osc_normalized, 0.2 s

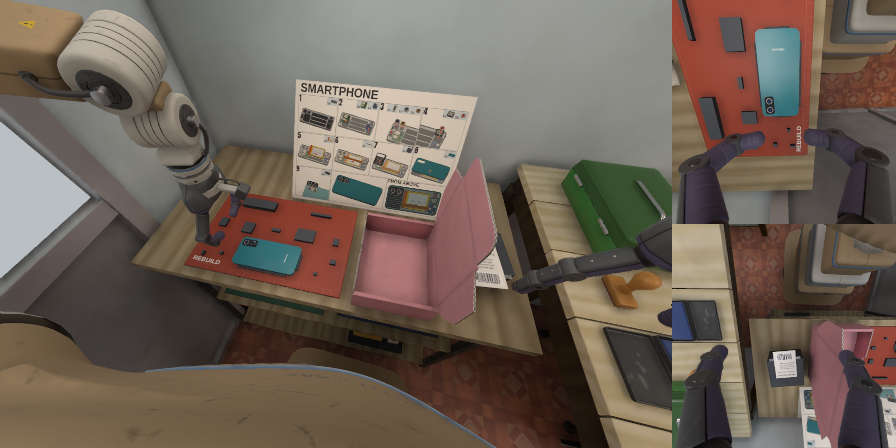R 254 -239 276, 0 0 -100, 0 100 0, 126, tips 0 -74 146, 0 74 147. L 324 310 133, 0 0 -100, -100 -4 0, 40, tips 0 29 130, 0 -28 130. Base. Camera 93 19 542, 58 15 -80, 25 -97 0

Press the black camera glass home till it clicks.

done
